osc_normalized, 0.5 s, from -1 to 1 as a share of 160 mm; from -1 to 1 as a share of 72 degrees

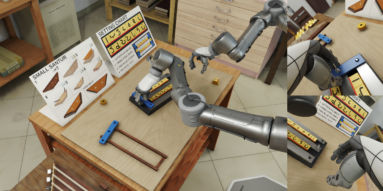R 625 -141 963, 0 0 -100, 98 -21 0, 40, tips 14 23 134, 26 79 136, 7 79 135, -11 43 71. L 775 129 882, 0 -1 -100, -19 -98 1, 24, tips 15 -31 134, 25 -71 136, 8 -71 136, -11 -46 60. Base. Camera 222 919 1843, 41 -59 -70, -82 -57 0

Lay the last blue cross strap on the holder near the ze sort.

[0.000, -0.002, 0.000, 0.000, 0.000, 0.000, 0.22, 0.000, 0.000, 0.000, 0.000, 0.000, 0.000, 0.000, 0.000, 0.000, 0.000, 0.000, 0.000, 0.006, 0.067, 0.224, 0.006, 0.003, -0.041, 0.28, -0.008, 0.053, 0.004, 0.001, -0.051, 0.001, 0.000, -0.051, 0.002, 0.000, 0.012, 0.034, 0.000, 0.000, 0.000]
